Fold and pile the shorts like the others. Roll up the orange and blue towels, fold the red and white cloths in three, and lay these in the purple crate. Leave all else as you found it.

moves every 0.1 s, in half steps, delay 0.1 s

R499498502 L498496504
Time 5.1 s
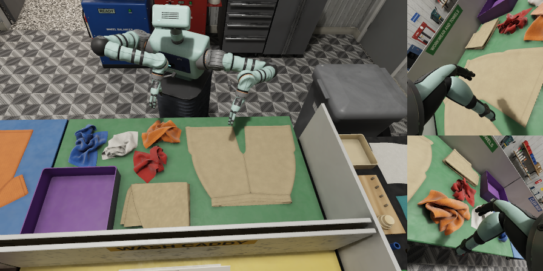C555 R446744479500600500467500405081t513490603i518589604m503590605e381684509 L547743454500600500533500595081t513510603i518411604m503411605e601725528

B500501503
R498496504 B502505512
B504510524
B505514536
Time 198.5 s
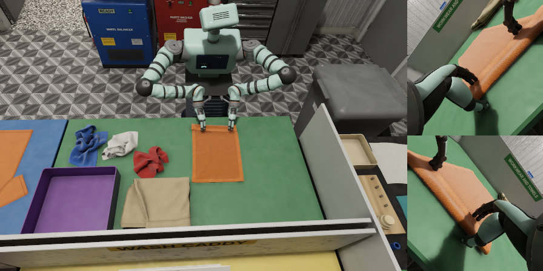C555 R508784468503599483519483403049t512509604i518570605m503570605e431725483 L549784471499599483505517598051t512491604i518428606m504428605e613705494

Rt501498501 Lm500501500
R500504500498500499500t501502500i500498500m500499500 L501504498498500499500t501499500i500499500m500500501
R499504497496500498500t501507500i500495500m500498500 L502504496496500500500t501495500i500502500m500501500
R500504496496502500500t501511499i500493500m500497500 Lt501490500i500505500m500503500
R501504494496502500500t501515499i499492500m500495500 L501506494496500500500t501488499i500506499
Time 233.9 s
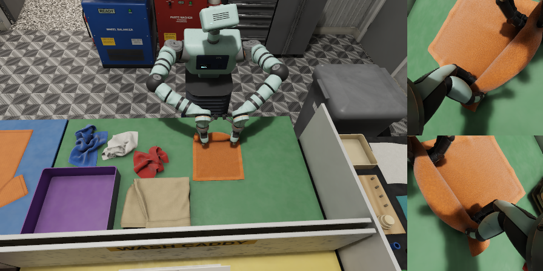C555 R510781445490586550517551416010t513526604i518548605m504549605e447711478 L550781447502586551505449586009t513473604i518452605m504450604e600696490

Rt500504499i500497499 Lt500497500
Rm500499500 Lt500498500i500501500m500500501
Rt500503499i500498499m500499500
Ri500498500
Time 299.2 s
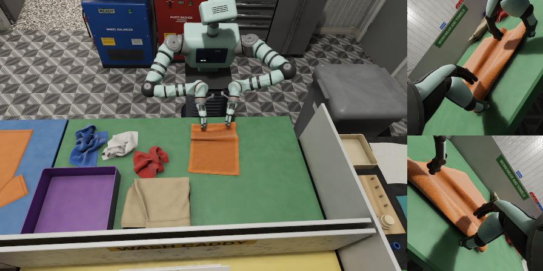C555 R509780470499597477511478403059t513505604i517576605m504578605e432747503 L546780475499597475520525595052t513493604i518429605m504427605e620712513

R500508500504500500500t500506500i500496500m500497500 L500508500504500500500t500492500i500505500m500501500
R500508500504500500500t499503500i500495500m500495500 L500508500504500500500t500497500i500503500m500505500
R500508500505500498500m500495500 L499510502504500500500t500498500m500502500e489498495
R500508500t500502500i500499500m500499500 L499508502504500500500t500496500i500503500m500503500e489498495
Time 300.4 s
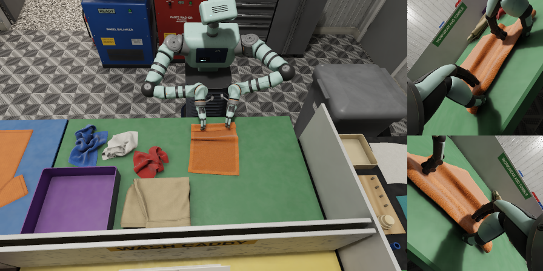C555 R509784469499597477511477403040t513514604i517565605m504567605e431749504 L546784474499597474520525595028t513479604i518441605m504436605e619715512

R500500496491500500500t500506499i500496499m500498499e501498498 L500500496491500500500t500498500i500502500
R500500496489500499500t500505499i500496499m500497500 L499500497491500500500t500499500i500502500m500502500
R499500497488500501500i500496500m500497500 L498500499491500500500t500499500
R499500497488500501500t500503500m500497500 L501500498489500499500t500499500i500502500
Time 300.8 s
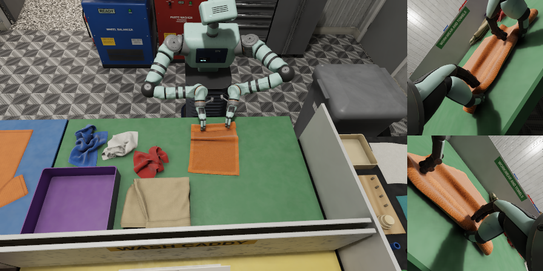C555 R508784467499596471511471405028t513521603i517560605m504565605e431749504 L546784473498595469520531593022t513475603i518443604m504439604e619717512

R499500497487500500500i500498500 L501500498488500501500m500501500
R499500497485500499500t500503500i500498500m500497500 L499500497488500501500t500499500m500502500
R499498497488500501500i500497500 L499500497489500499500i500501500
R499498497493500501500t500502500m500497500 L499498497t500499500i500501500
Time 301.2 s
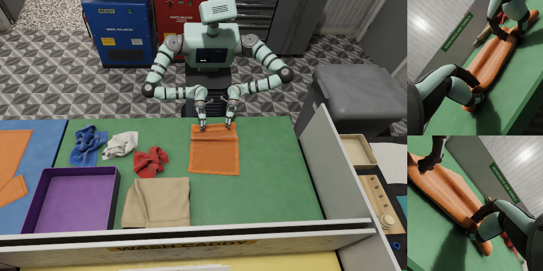C555 R508784466498592462512462408022t513525603i517557605m504562605e431750505 L546784472498592462520538590018t513473603i518445604m504441604e619720513

R499498497493500501500t500502500i500497500m500497500 L499498497493500501500i500502500m500501500
R501496498493500501500t500502500 L499496497493500501500
R501496498491500500500t500502500i500498499m500498500 L500496500493500501500
R500496500492500498500t500503500i500498499m500498500 L500496500491500500500t500499500m500501500
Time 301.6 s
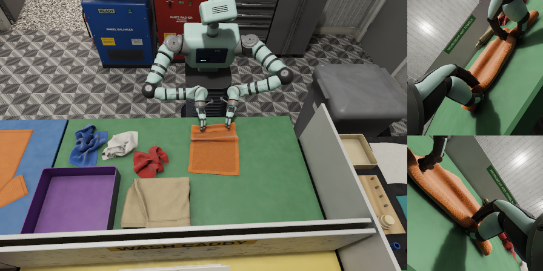C555 R508784465498590457512457410017t513527603i517554605m504558605e431751505 L546784471498590457520542588016t513473603i518447604m504442604e619722513

Li500501500
R499496502i500498500m500498500
Rt500502500 Lm500501500
Ri500498500m500498500 Li500501500
Ri500498500
Rt500502499m500498500
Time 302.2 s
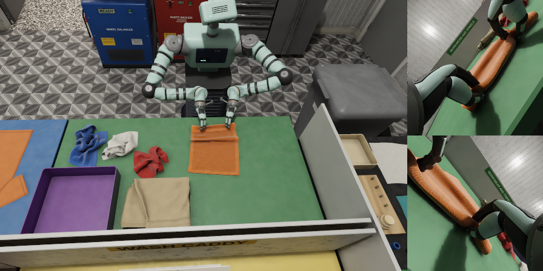C555 R508784465498589454512455411010t513530603i517551604m504555605e431752506 L546784470498589455520545587014t513472603i518448604m504443604e619723513

Ri500498500 Lt500499501i500501500m500501501
Lt500498500
Rt500502500
Lt500497500i500502500m500502500
R500498500i500498500m500499500
R498498499
R499498502499500502500t500502499i500497499m500498500 Lt500498499i500503499m500502499
Rt500503499 Lt500498499
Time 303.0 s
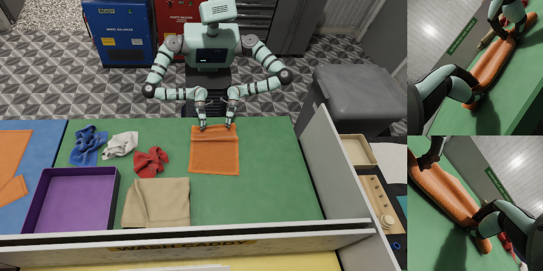C555 R508784465498589454512455411007t513532603i517550605m504553605e431751506 L546784470498589455520545587009t514469603i518450605m504446605e619723513

hold
hold
hold
R499492506504500500500 L498492504503500499500
R499488511507500499500e500490496 L500488504507500499500e497480496
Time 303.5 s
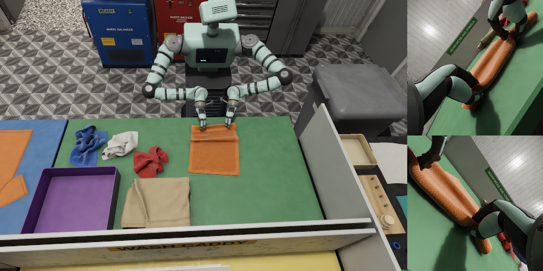C555 R508784465498589455512455411006t513532603i517549604m504552605e431752506 L546784471498589455520545587007t514469603i518451604m504447604e619723513

R499488515510500498500 L499488506509500500500e499474497
R501488516512500499500 L499488506511500501500
R502488519512500499500 L499490511512500499500
R501490522513500500500 L502490514514500498500
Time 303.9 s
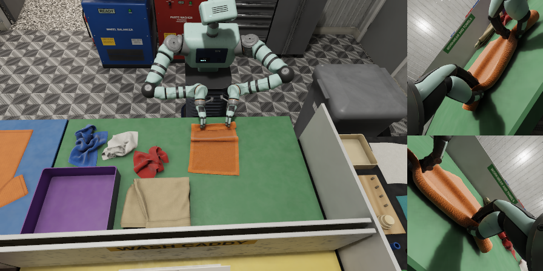C555 R508782468498592462512462408006t513532603i517549604m504552605e431750505 L546782472498592461520538590007t514469603i518451604m504447604e619718513

R500492524513500500500 L501492516516500499500
R501494525513500500500 L499492515513500500500
R501494525515500501500 L499492515513500500500
R500492524515500501500 L501492516514500498500
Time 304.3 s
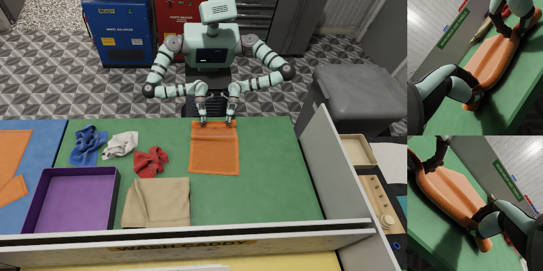C555 R509781473499596472512472405006t513532603i517549604m504552605e432751505 L546781475498596472520528594007t514469603i518451604m504447604e620715513

R501492522513500500500 L501492516516500499500
R502492523514500498500 L499494515515500501500
R501492525516500499500 L499492517513500500500
R501494522515500501500 L499492515514500498500
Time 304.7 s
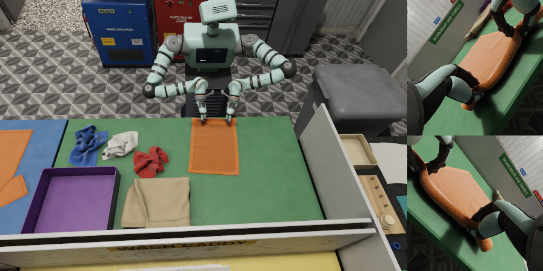C555 R509780478499598483512483402006t513532603i517549604m504552605e432751505 L547780478499598483520517596007t514469603i518451604m504447604e620711514

R500494513516500499500 L500492509516500499500
R500492504518502500500 L499492502518500500500
R501492498518500500500 L499494497521500499500
R501492498519500498500 L500494496519500498500
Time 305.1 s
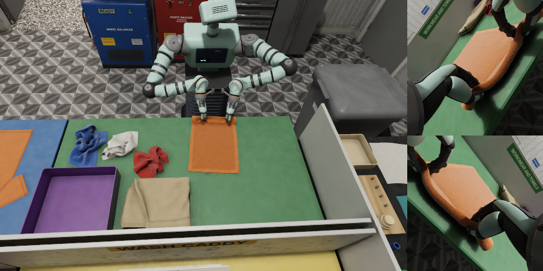C555 R509779481500600495511496401006t513532603i517549604m504552605e433750504 L546779480500600496521504598007t514469603i518451604m504447604e620707514

R499492497519500498500 L499494497518500500500t500498500
R499494497518500500500 L498492499518500500500
R498494499520500500500 L501492498519500498500e488480497
R498492499521500499500 L501492498519500498500m499501500
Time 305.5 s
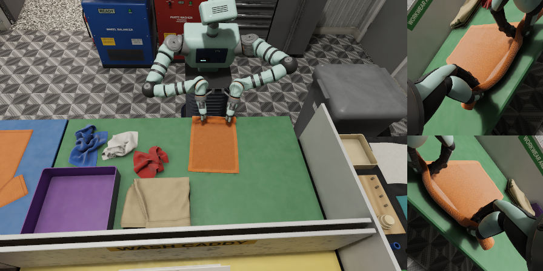C555 R509778480500600510511510401006t513532603i517549604m504552605e433747503 L546778480500600510521490597007t513469603i518451604m504447604e619704514

R499492497519500498500 L499494497520500500500
R501494498518500500500 L499494497520500500500
R501494498518500500500 L498494499519500498500
R499494497519500498500 L499494497519500498500t500497499i500502500
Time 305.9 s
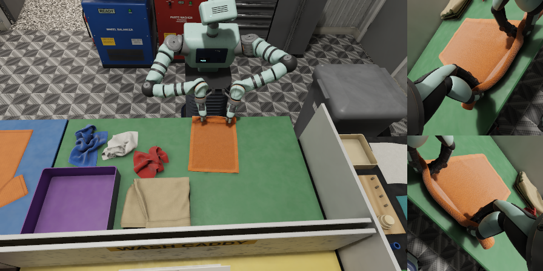C555 R509778480501597524511524404006t513532603i517549604m504552605e433744502 L547778479501597525520476595007t513469603i518451604m503448604e617700513

R497496496523500498500 L501496494523500498500
R498496495528500498500 L500498491528500498500
R500498491529500498500 L498498490529500498500m500501500
R500498491529500498500 L500500491529498498500
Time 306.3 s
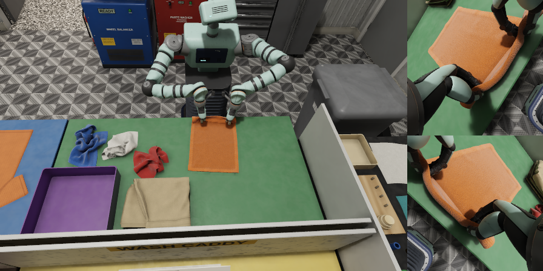C555 R509777479502591542512542410006t513532603i517549604m504552605e434742501 L546777478502590543520458588006t513469603i518452604m503448604e613700511

R499498493529500498500 L499500493529500498500
R499500493528500498500 L499500493527500499500
R499504493518500500500 L499502493516500499500
R499508493 L499506493
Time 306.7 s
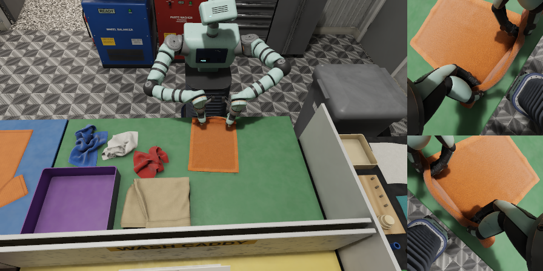C555 R509777477503579561512560421006t513532603i517549604m504552605e436741499 L546778476503579561519440578006t513469603i518452604m503448604e609703508

R501508494 L501508494500500500500
R500508496 L500508496
R499504497
L500500500
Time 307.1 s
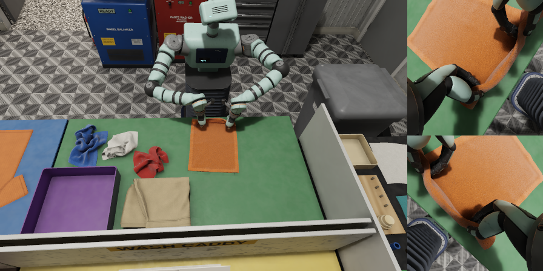C555 R509780476503579562512561422006t513532603i517549604m504552605e437742499 L546780475503579562519439577006t513469603i518452604m503448604e607705507

hold
hold
R500498496 L501498494
R500502487497500501500e511512501 L501502485498500499500
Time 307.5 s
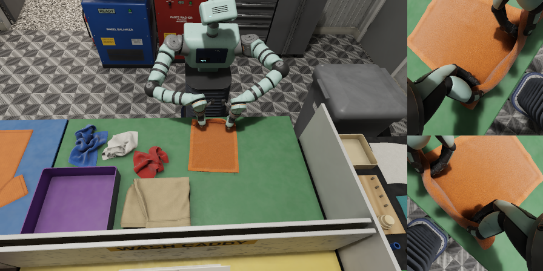C555 R509780475503579562512561422006t513532603i517549604m504552605e437742499 L546780474503579561519439577006t513469603i518452604m503448604e607705507

R499504484 L498504481
R498502486496500500500 L497504483496500500500
R499500488485500499500 L499500488484500501500
R501496494475500501500 L501496494475500501500
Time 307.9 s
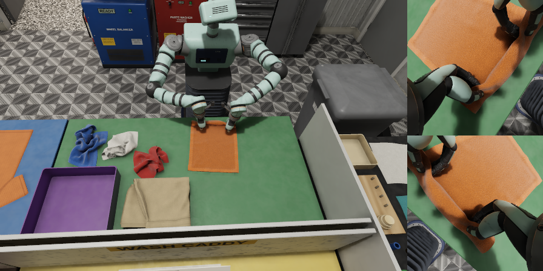C555 R509781471503581559512558420006t513532603i517549604m504552605e439744499 L546782470503581559519442579006t513469603i518452604m503448604e605707506

R499496497473500501500t500501500i500499500 L500494496475500501500t500499500i500501500
R497498496478500501500t500496501i500503501m500502500 L499496497477500502500t500504501i500497501m500498501
R498498495479500501500t500492502i500505501m499503501 L500498496479500501500t500507501i500495501m500497501
R501496494479500501500t500493501 L500498496479500501500t500507501i500495500
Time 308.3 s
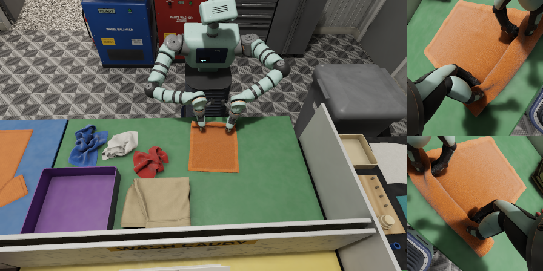C555 R508782469502590543512543410009t513530604i517551605m504553605e437745501 L546781468502590543520457588009t513470604i518450605m503447605e608705508

R501496494481500502500t500493500i500505500m500504500 L500498496481500502500t500507500i500495500m500497500
R500496496484500501500t500497500i500502500m500501500 L500496496484500501500t500503500i500498500m500499500
R500496496485500499500t500495500i500504500m500504500e501514507 L500496496485500499500t500504500i500495500m500496500
R500496496487500500500t500497500i500502500m500502500 L498496495487500500500i500497500m500497500
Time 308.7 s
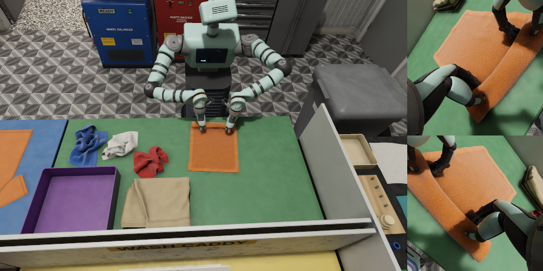C555 R508781467501595530511530405020t513523604i517556605m503556605e436746501 L546782466501595531520470593020t513477604i518445605m503445605e610704509

R499496493484500501500t500496500i500504500m500504500 L499496493482500500500t500504500i500496500m500496500
R499496493478500501500t500498500i500502500m500502500 L500496491478500501500
R499494493478500501500t500496500i500504500m500504500 L500496491479500501500t500504500i500496500m500496500e504502502
R499494493479500501500 L498496495481500502500e504502502
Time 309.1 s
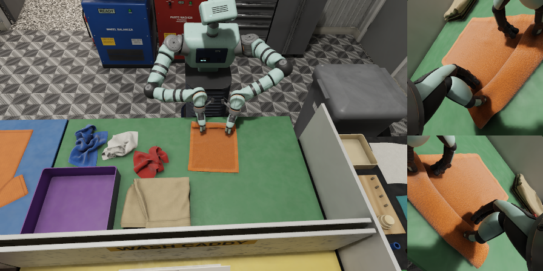C555 R508781465501599517511517402028t513519604i517559605m503560605e435749503 L546781463501599517520483596028t513481604i518440605m503440605e612705509

L499494497488500501500
L500496500496500500500
hold
hold
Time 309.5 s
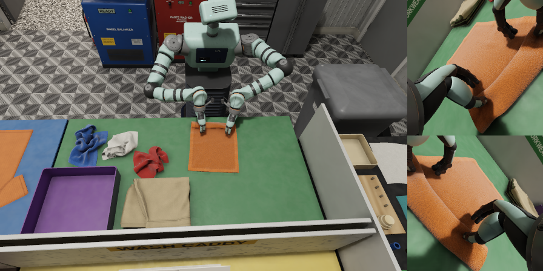C555 R508781464501599510511510401033t513517604i517562605m503562605e435750504 L546781462500600510520490597033t513483604i518438605m503438605e612704510

L501478503
L500460504498500499500
L502464510488496501500
L504474515477492502500
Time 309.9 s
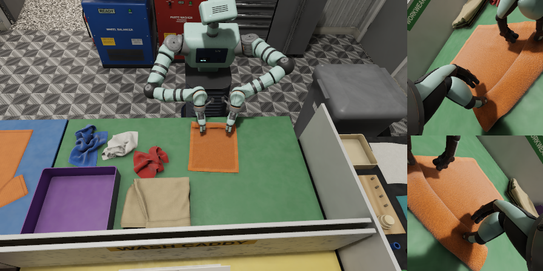C555 R508781464501599510511510401033t513517604i517562605m503562605e435750504 L546776462500600508520492598033t513483604i518438605m503438605e613702511

L505482527471492502500
L508488539466492502500
L510490549466490502500
L511492556470490503500
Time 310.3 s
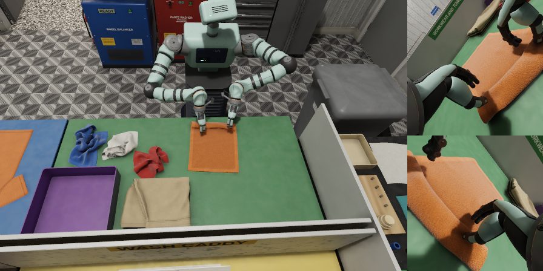C555 R508781464501599510511510401033t513517604i517562605m503562605e435750504 L547773468499599485514515598033t513483604i518438605m503438605e617702513

L509496555474494503500e510522502
L509498546479494503500e503522499
L506498529487496500500
hold
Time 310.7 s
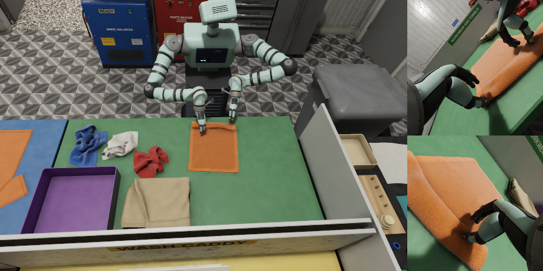C555 R508781464501599510511510401033t513517604i517562605m503562605e435750503 L549772478498594466508534594033t513483604i518438605m503438605e620707514

hold
hold
Lt504499501i500497500
Lt523488499i501484500m500489502
Lt540470488i502465494m500468501
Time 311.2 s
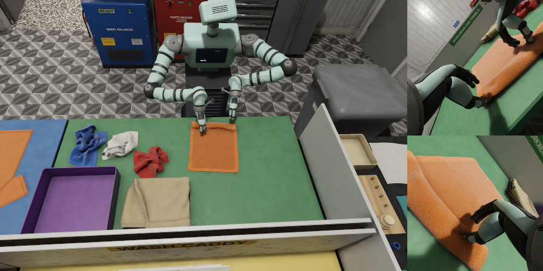C555 R508781464501599510511510401033t513517604i517562605m503562605e435750503 L550772478499594466508534594033t514483604i518437605m503438605e620708514

Lt539454474i504452481m500450492
Lt518447464i503463480m501451482
Lt496456467m501471485
Lt487474481m501488491
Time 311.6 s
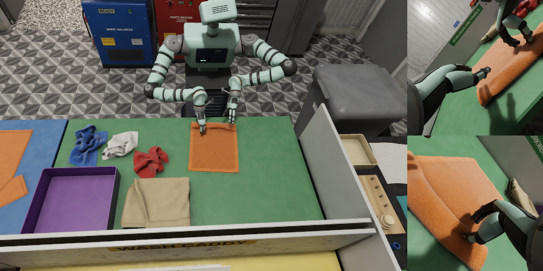C555 R508781464501599510511510401033t513517604i517562605m503562605e435750503 L550772478499594466508534594039t561440582i521389591m503388600e620708514

Lt491489492i501495494m500492492
Lt495496498
L500502504t497498499i500497497
L499508511497500501500t497499501
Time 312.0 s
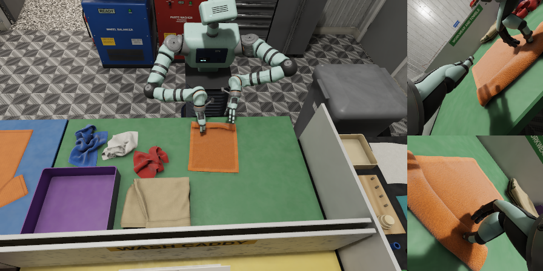C555 R508781464501599510511510401033t513517604i517562605m503562605e435750503 L550772478499594466508534594025t549414563i523381582m504373587e620708514

L499516515496500500500
L500522518496500500500t499500500
L500524518493500501500
L500526518491500500500
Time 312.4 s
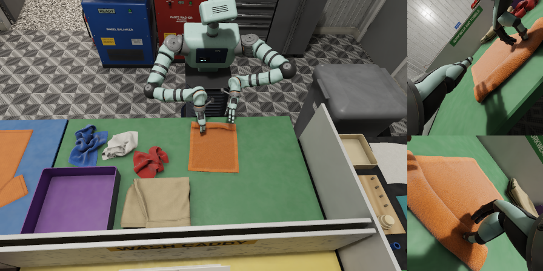C555 R508781464501599510511510401033t513517604i517562605m503562605e435750503 L550776480498593463508537593025t547413563i522379581m504371586e620712513

L500530518493500501500e494536495
L499532515493500501500e493536497
L500532513493500501500e492538498
L499532513493500501500e497542501
